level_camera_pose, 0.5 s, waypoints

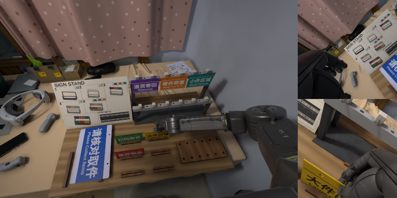R 54 692 347, -18 97 -16, -13 14 98, 0, tips 13 34 104, 19 44 104, 5 44 105, -8 34 53, -18 33 48. L -411 239 81, 0 100 0, 14 0 -99, 81, tips 13 10 103, 18 -89 104, 3 -90 105, -11 -90 102, -24 -88 86. Base. Head -8 50. Camera 820, 0 77 64, 100 0 0
R513673337482597484487514598000t500500500i500500500m500500500r500500500l500500500 L397560270500600500514500401081t500500500i500500500m500500500r500500500l500500500 B500500500 E500500

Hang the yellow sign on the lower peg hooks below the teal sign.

R513664340482597485487512598000t501513495i499496498m499494497r500500497l500500496
